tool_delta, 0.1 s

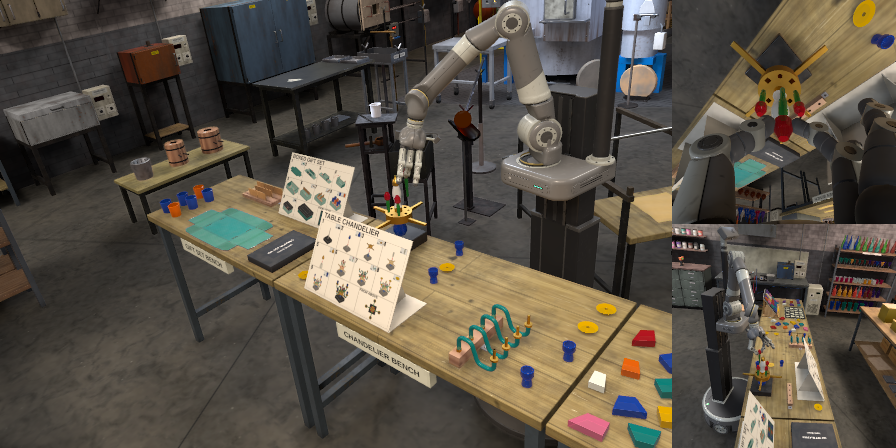R 158 785 1891, -25 97 -4, -6 -6 -100, 16, tips 0 -22 174, 30 97 176, 0 18 176, -30 97 176. Base. Camera 1958, -6 46 89, 99 14 0

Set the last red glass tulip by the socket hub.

R508498532501500499485t500522491i500500500m500467484r500500500
